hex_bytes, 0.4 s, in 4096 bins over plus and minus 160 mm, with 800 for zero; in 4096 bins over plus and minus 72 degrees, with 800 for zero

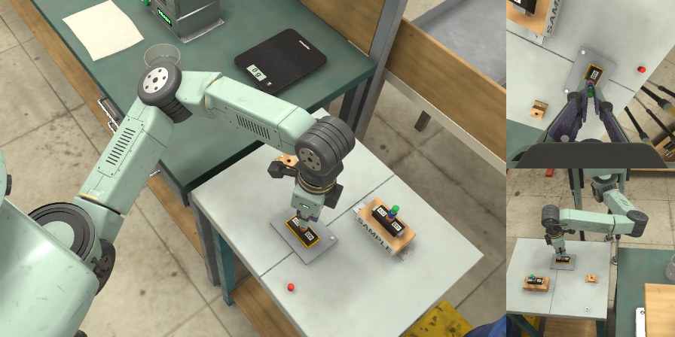R 112 799 385, 0 100 0, -44 0 -90, 9. Base. Camera 884, 1 85 53, 100 -1 0

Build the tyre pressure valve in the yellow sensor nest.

8008008008027FD806D61800800800
